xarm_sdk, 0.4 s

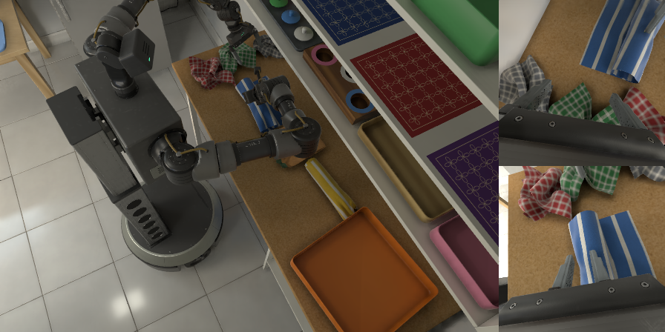R 510 0 912, 9 57 -82, 99 -14 1, 30. L 624 170 939, 22 -44 -87, -98 -9 -20, 110. Base. Camera -63 -752 2175, 27 35 -90, 82 -57 2
right.set_servo_cartesian([510.5, 0.1, 912.4, 179.4, -35.3, 82.4])
right.set_gripper_position(232)
left.set_servo_cartesian([624.0, 169.6, 938.7, -166.9, -26.9, -90.7])
left.set_gripper_position(847)
base.move(0.0, 0.0, 0.0)

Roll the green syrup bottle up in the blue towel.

right.set_servo_cartesian([533.1, -3.7, 909.7, 179.8, -35.0, 82.1])
left.set_servo_cartesian([624.6, 169.6, 938.4, -166.9, -26.9, -90.7])
